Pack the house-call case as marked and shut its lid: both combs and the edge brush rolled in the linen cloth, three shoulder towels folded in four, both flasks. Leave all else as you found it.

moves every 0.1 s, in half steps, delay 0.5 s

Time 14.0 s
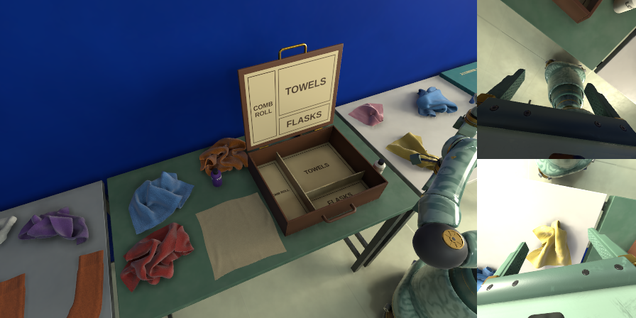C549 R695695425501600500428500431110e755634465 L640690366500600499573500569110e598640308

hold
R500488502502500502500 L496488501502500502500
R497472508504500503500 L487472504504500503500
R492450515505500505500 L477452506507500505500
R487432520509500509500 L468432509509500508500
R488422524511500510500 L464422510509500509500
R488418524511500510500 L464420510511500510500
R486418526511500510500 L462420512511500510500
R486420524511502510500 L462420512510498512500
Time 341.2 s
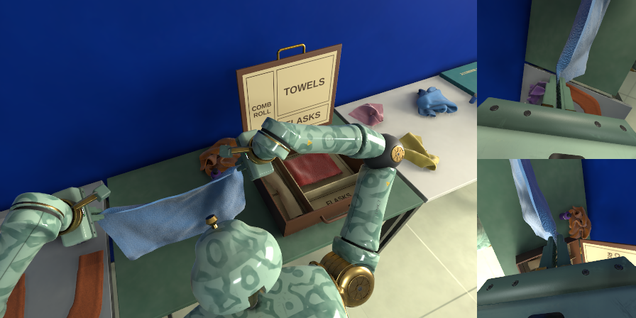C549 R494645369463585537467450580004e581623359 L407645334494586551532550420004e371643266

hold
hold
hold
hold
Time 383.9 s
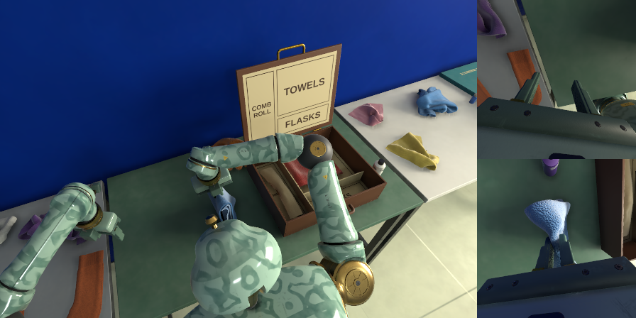C549 R476687376507598518593487535012e543631368 L396685339497600508599504486059e369656274

R538446518
R537450520504502501500
R541456521504502501500
R547460524506500501500
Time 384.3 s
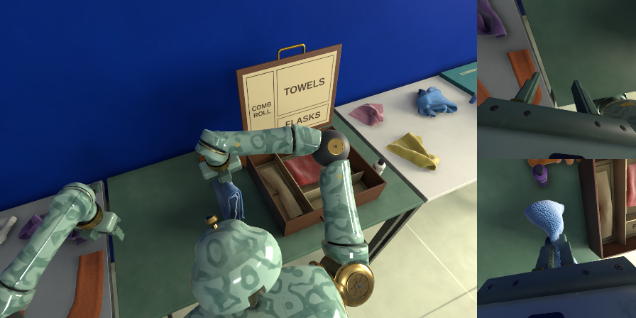C549 R483673380506598521593487535012e551624365 L396685339497600508599504486059e369656274

R551462524
R554464527504500501500e539500494
R556466529e540508500
R558470531504500501500e540512502
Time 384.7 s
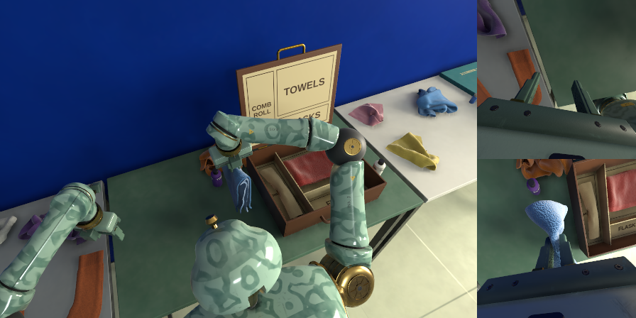C549 R491662384505597523593487534012e558619361 L396685339497600508599504486059e369656274

R560474532e541510498
R560482532
R560488532502500498500
R559492534504500501500e538518500
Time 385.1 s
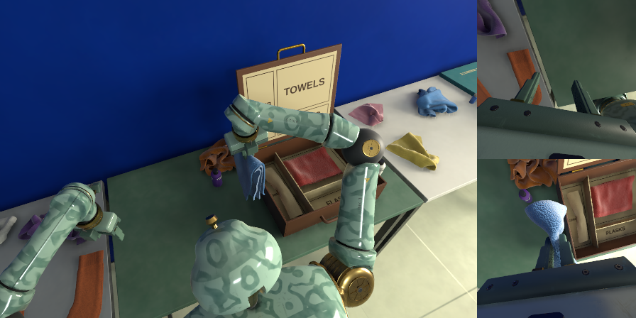C549 R502655390504596526593487534012e567618359 L396685339497600508599504486059e369656274

R559496534e538522502
R559500536
R559498536
R559496536
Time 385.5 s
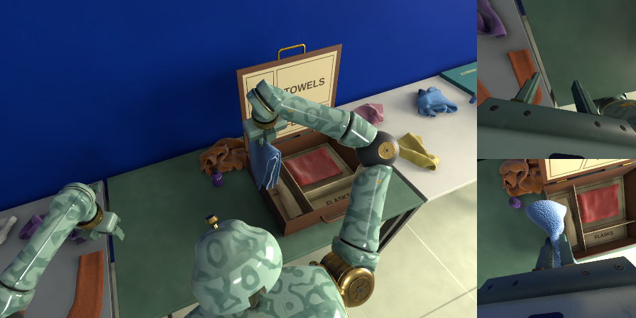C549 R515650397503596527593487534012e576620358 L396685339497600508599504486059e369656274

R561498536e526518500
R561500536e524520502
R561500538e520514499
R559498536
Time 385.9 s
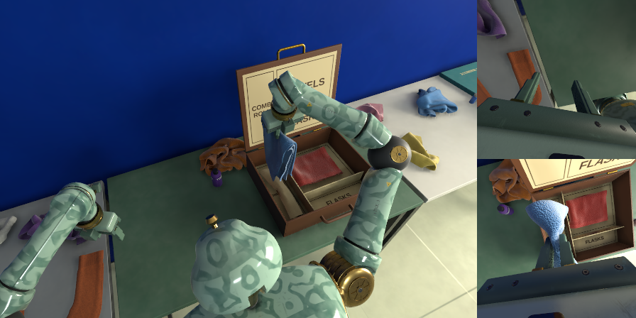C549 R528650405502596529593487534012e585624358 L396685339497600508599504486059e369656274

R557498533
R556498531
R556498531500500498500e512514502
R556498529e510514504
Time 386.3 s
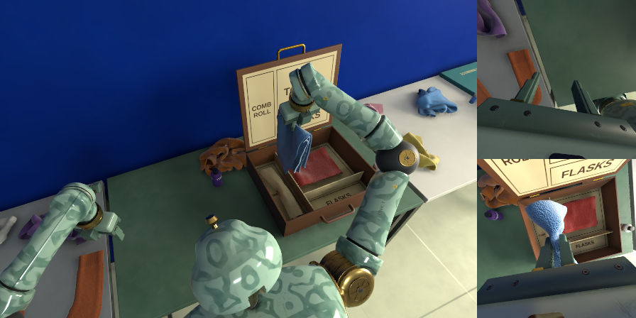C549 R541650413502596528593487534012e591627357 L396685339497600508599504486059e369656274

R555504525499500496500
R557506525497502495500
R557510525495502495500
R555514523495500495500
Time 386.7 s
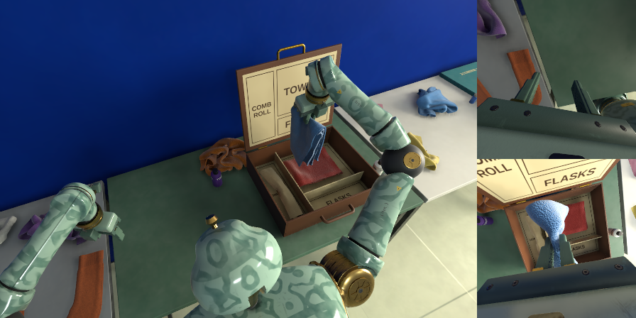C549 R553650421503596528593487534012e594629357 L396685339497600508599504486059e369656274

R553518523497500495500
R551520520497500495500
R549522520497500495500
R546522519495502493500
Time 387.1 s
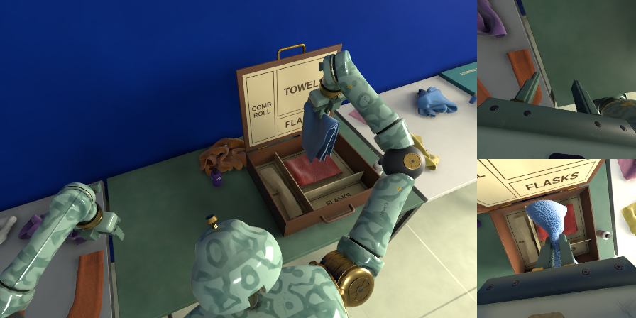C549 R565651427505596526593486534012e596631357 L396685339497600508599504486059e369656274

R542520517495502493500
R536518514495500495500
R532520513493500495500
R527518510493500495500
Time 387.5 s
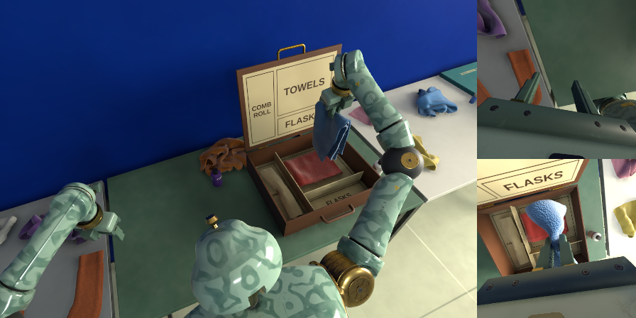C549 R576655432507597522593485535012e596633358 L397685339497600508599504486059e369656274

R519514507495500495500
R514508504494500497500
R508504501
hold
